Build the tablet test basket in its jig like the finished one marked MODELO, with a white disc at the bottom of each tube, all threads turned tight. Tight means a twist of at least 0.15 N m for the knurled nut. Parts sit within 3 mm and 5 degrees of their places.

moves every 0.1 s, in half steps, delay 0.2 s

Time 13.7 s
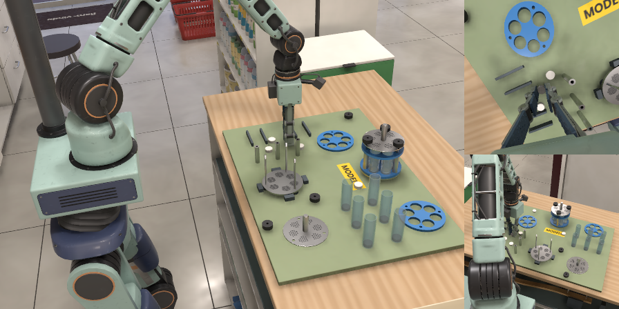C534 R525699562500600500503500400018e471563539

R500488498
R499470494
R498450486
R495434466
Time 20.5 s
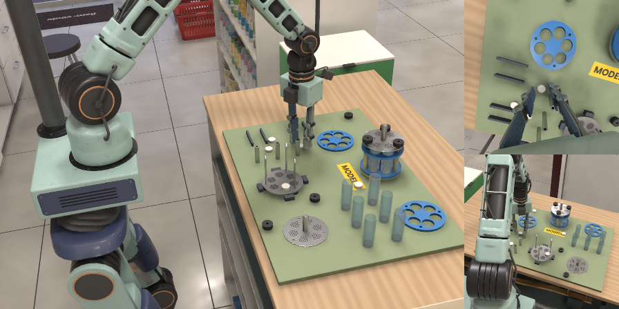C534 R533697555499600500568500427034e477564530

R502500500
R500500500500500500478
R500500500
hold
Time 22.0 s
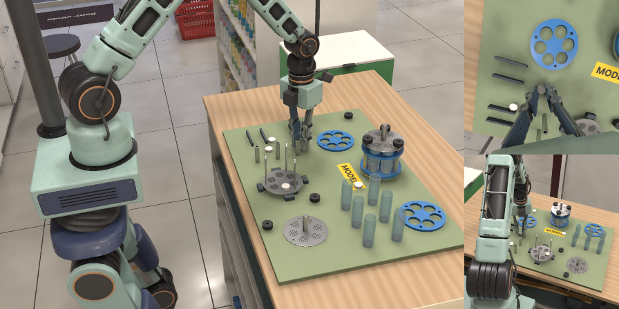C534 R532699555499600500568500427018e478565530

R505452495500490500500
R504428485500484500500
R502414473500482500500
R495416452498480500500
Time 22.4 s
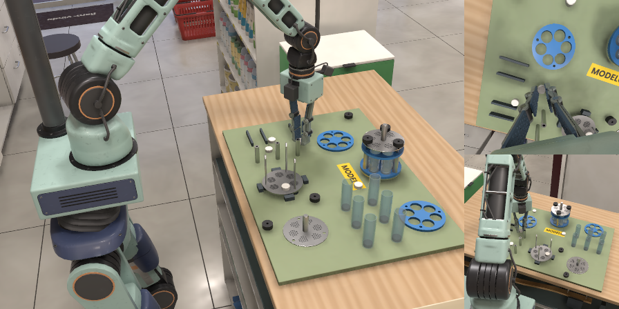C534 R533693555499600500571500430018e476562529

R490428433498480502500
R484446417500480502500
R479464408500480502500
R474484403498480500500
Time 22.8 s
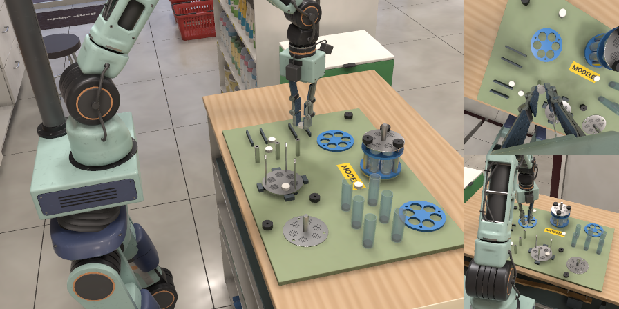C534 R532675545500600500581500441018e468552519

R474500401498480500500
R475516411498480502500
R479530424498484502500
R486542456498490500500
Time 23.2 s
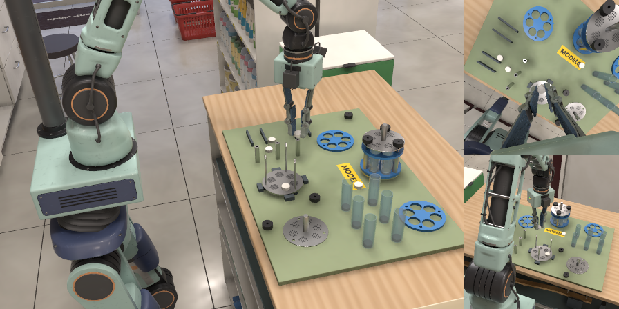C534 R527671524500600500589500454018e461546508

R494552483
R499562496
R500568500
R500554500
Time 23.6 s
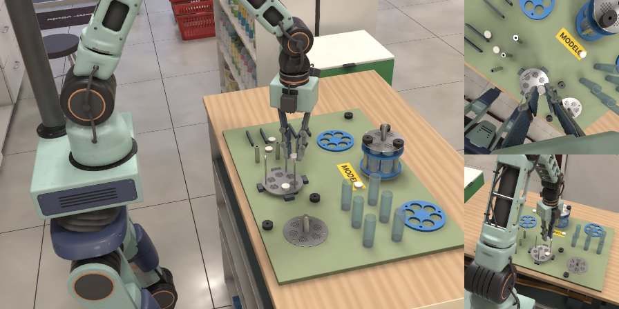C534 R524678514499600500592501462018e463547505

R500532500
R500512500
R500504500
hold
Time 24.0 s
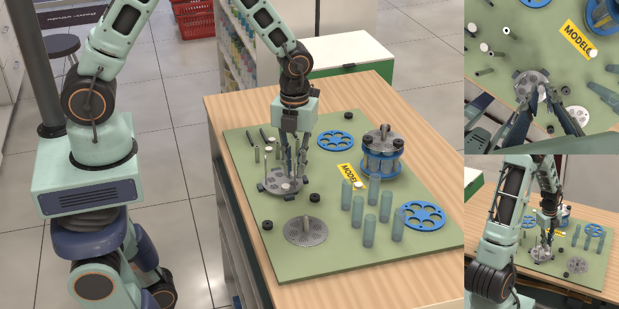C534 R524691513499600499592501462018e471552506

hold
hold
R500512500
R500522500502500500500
R502522500
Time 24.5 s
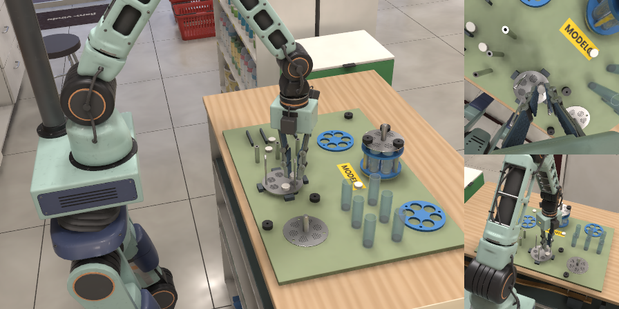C534 R524692513499600499592500462018e471552506

R500516500
R500510500
R500504500500500500510
hold
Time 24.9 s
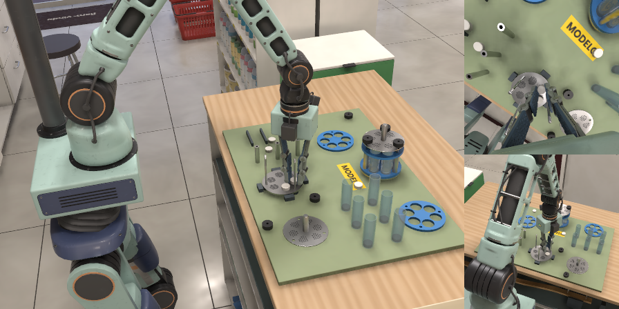C534 R524695513499600500592501462018e474554505

hold
hold
hold
hold
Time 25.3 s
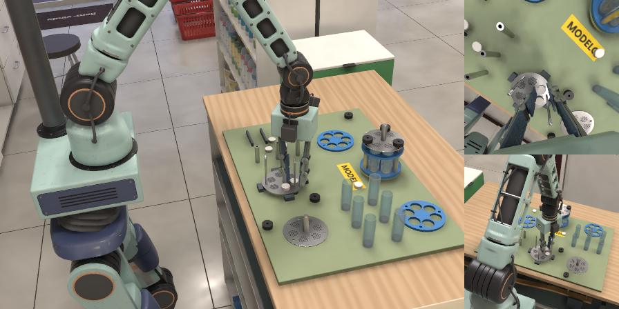C534 R524696513499600500592501462028e474554505

R500484500
R500466500
R498446502
R497430507500498500500
R494416517500496500500
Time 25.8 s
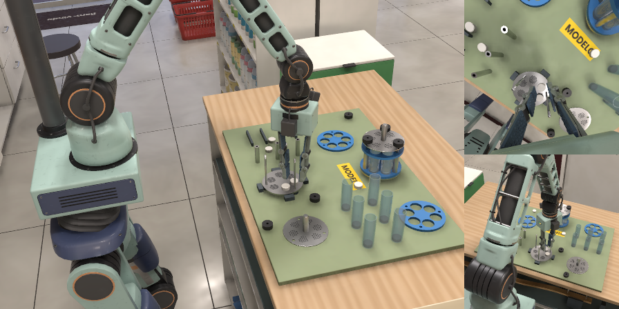C534 R524691513499600500592501462028e472552505

R492412529500494500503
R485426549
R479446568500496502500
R475478582500496502500
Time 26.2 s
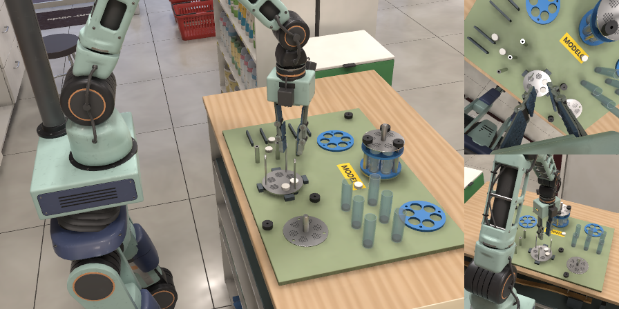C534 R522673518500600500593500464031e460545505

R474506590500496500500
R474530590500494500500e510510541
R475544582500494500503
R476556576500496500500
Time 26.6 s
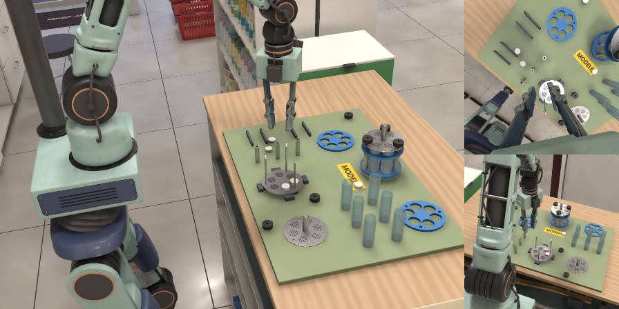C534 R517670536500600500594500467031e455543510

R479566566500496500500
R485570549
R492566529502498500500
R496552513
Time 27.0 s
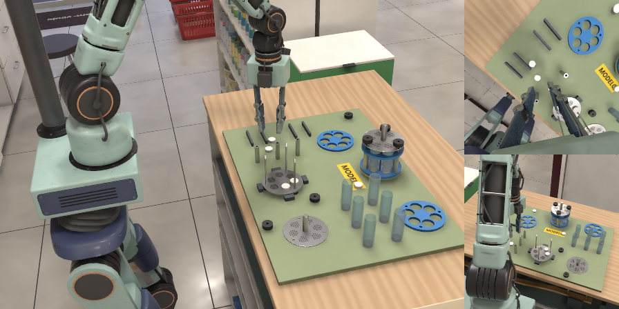C534 R512681550500600499596500470034e461548520

R499536504
R500518500
R500506498
R500500498
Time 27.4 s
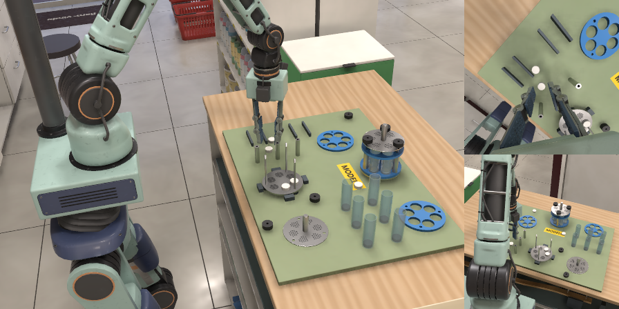C534 R511694554500600499596500471034e467553525

R500500500
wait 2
R500512500
R498524498
R498526500
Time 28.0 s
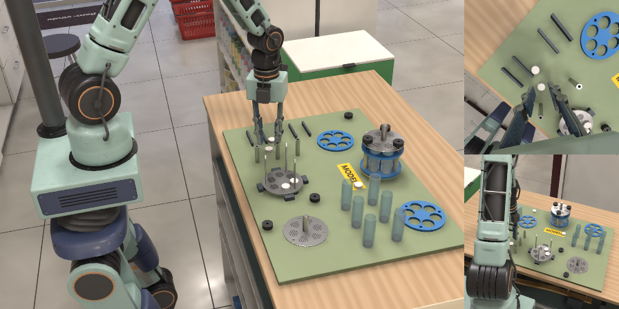C534 R511694554500600500596500471034e467553525

R498520500
R500510500
hold
hold
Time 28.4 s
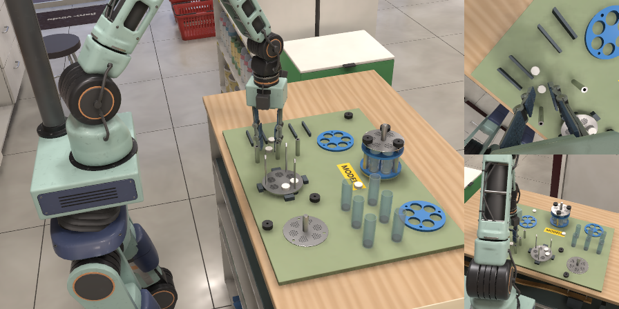C534 R511699554500600500596500471034e470556526

R500500500500500500478
hold
hold
hold
hold
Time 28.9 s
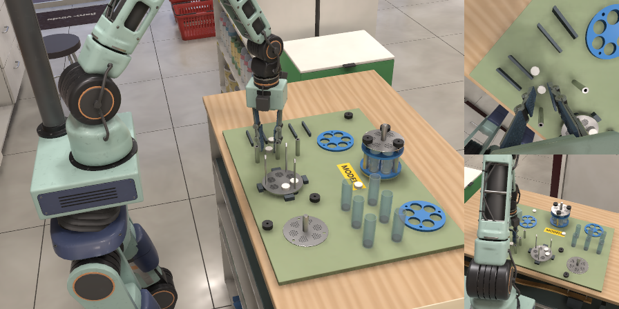C534 R511699554500600500596500471031e470556526

hold
R500500500500500500492
hold
hold
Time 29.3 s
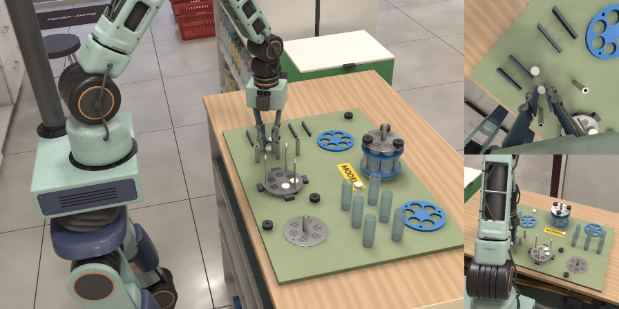C534 R511699554500600500596500471018e470556526

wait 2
R500496500
R500488500
R500470498500494500500
R501450496500486500500
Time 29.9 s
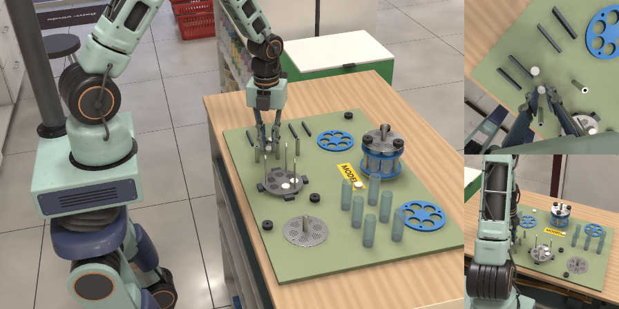C534 R511698554500600500596500471018e470556526

R506426485500478502500
R510412472500474502500
R514412456500470500500
R520422439498470500500
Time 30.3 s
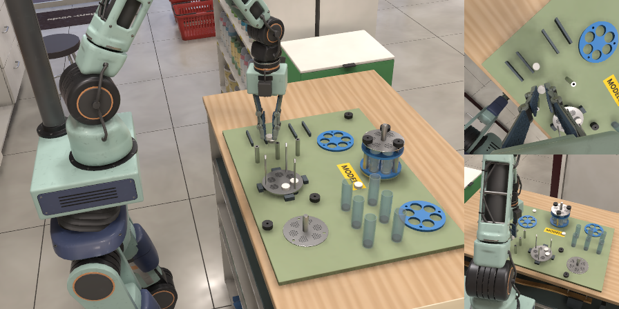C534 R511688553500600500598500481018e465551521

R527440419498470502500
R532460411500470502500
R533482406500472500500
R528500413498474500500
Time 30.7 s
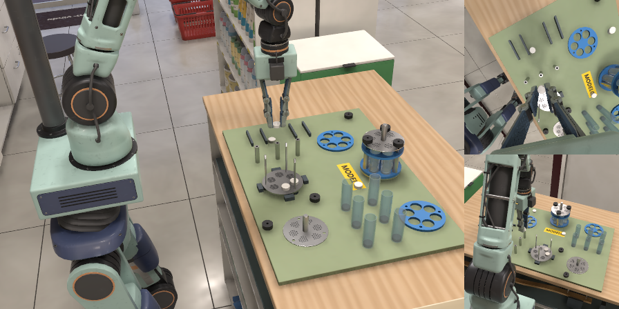C534 R517670538499600500600501506018e457544510

R522516438498482500500
R513530464498490498500
R506550485
R501566496
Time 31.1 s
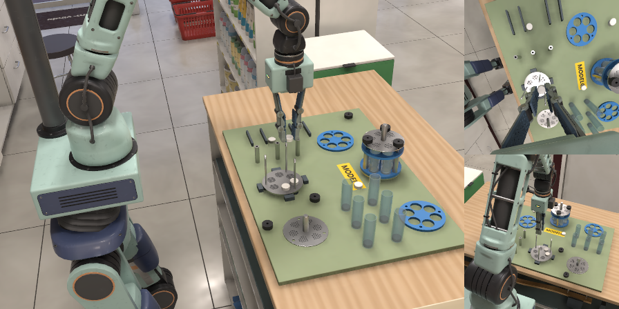C534 R522671521499600500598501522018e458544503

R500576500500500500500
R500570502
R498550500
R498528500e516512510
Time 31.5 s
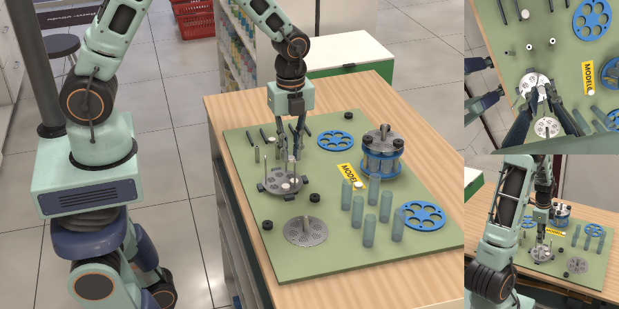C534 R522686520499600499597501523018e467549503

R500512500e505504509
hold
R500500500
hold
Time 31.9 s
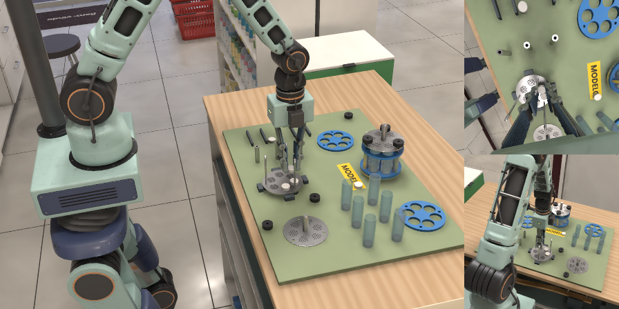C534 R522692520500600499597501523018e471552505

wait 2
R500512500
R500522500
R500524500
R500516500
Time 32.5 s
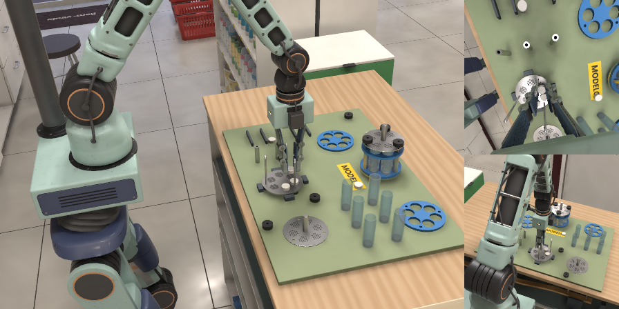C534 R522692520500600499597501523018e472552505

R500508500
R498504500502500500510
hold
R500500500500500500500
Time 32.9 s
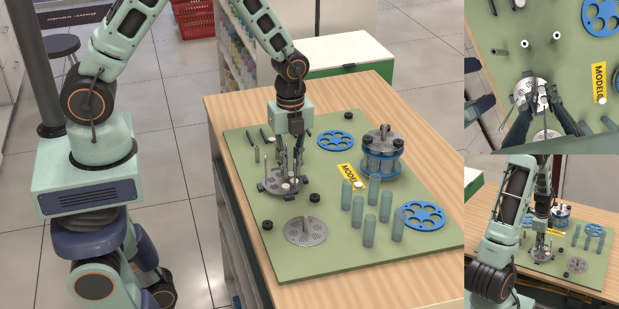C534 R522696520500600499597501523018e474554506

hold
hold
hold
R500484500
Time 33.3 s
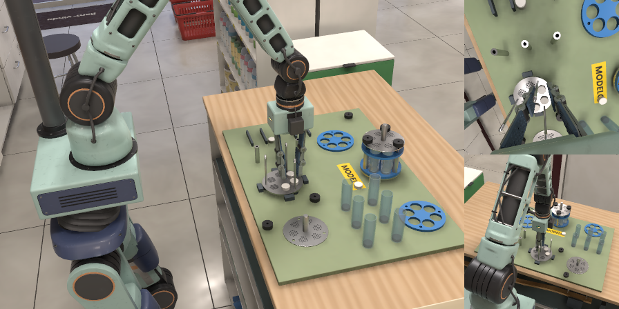C534 R522696521500600500597500523028e474554505

R500466500
R503444493
R513428490
R528418500
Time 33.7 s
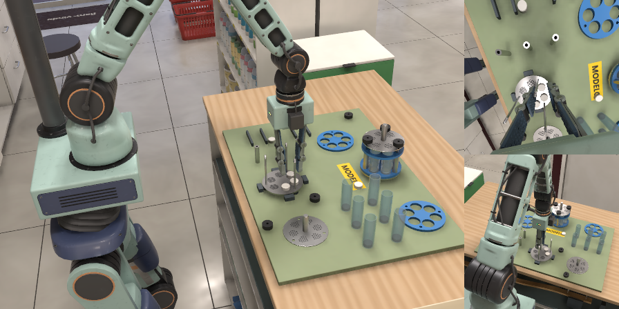C534 R522693521500600500597500523028e472552505

R544420514
R561442530500504500500
R571466545500510500500
R570488551500520500500
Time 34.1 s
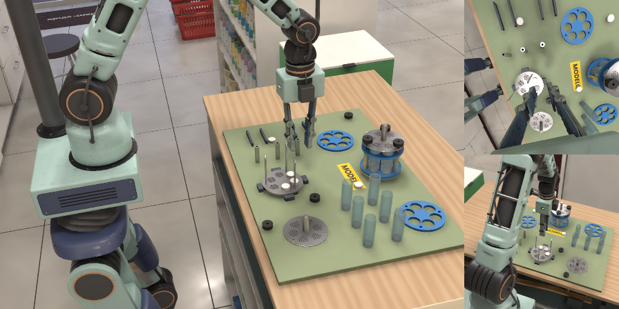C534 R530674522500600500597500523028e465547503

R564500550500530500503
R559510548500534500500
R560516550500536498500
R560522552502536498500
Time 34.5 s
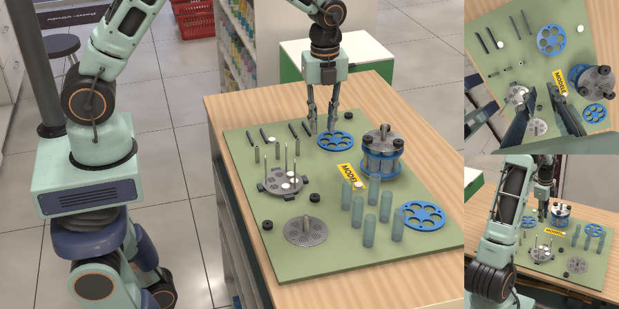C534 R544672532499600500600501505030e473553508

R555522549502534498500
R555526549502536498500
R555528549502536498500
R553530549500534498500
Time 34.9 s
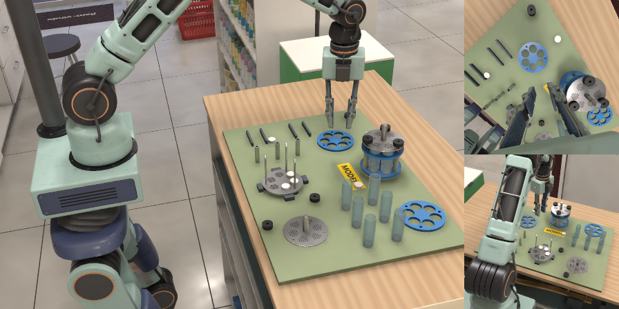C534 R555676542499600500598501482031e483564516

R553532547500534498503
R551534547502534498500
R551536547502534498500
R549536546502534498500
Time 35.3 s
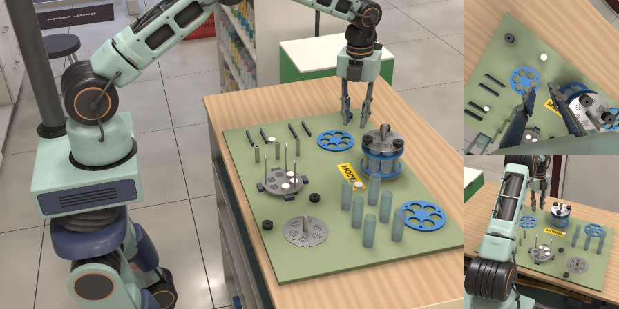C534 R569683554500600500588500453034e491578524

R544538542502530498500
R532532530502520498500
R521524521
R512512512500502498500
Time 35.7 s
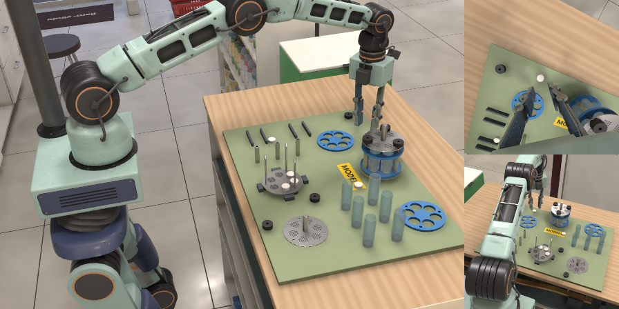C534 R577690562500600500576500435034e498598531

hold
R502500500
hold
hold
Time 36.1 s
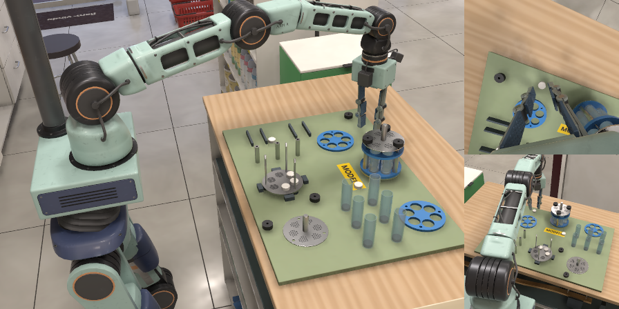C534 R580694565501600500574500432034e500607533

hold
R502506500502506500500
R502512502502510500500
R502518502500512500500
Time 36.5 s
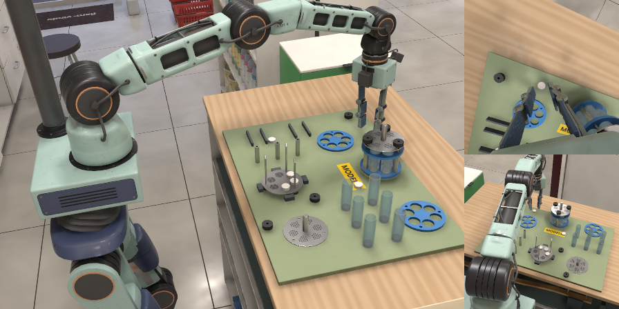C534 R580694565501600500573500432034e500606533

R502518502500514500500
R500520500500510500500
R500518498
R500510500
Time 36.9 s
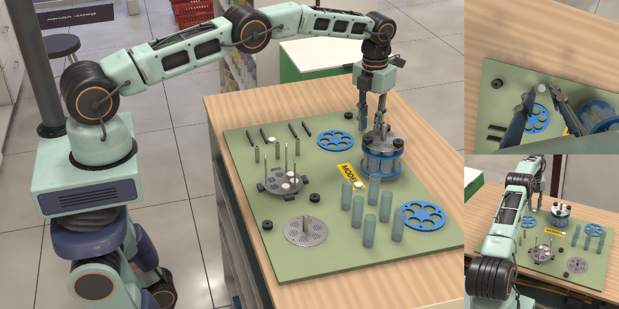C534 R581697566501600501566500425034e500609533

hold
R500500500
R500500500500500500478
hold
hold
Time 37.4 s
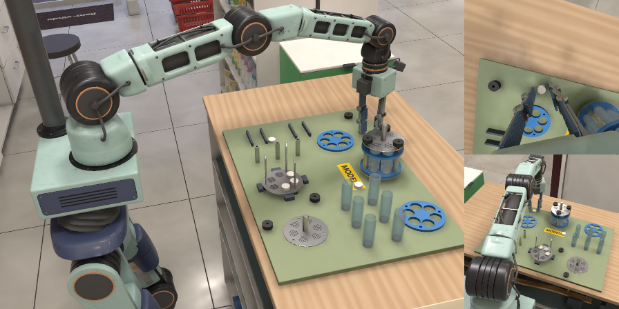C534 R581699565501600501566500425034e500610533

hold
hold
hold
R500500500500500500492
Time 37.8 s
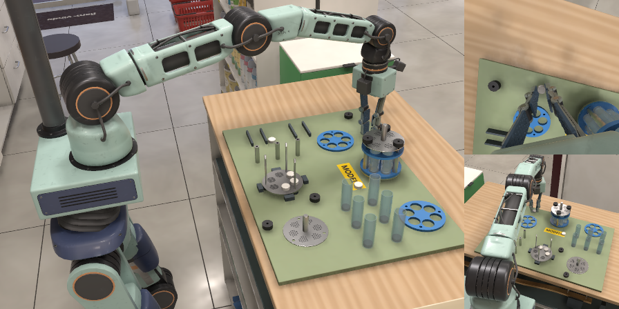C534 R581699565501600501566500425019e500610533

hold
hold
hold
hold
